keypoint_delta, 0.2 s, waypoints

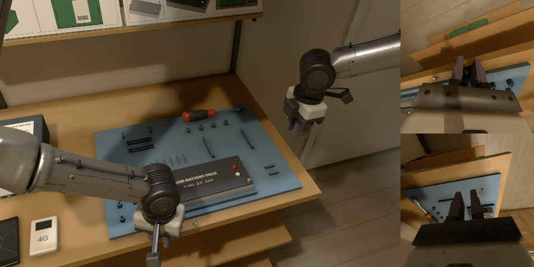R 271 565 616, 0 100 0, 32 0 -95, 16. L -58 676 368, 0 100 0, -98 0 20, 19. Base. Camera 688, 3 69 72, 100 -4 0

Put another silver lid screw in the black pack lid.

L500499500518500496482500504 B500500500
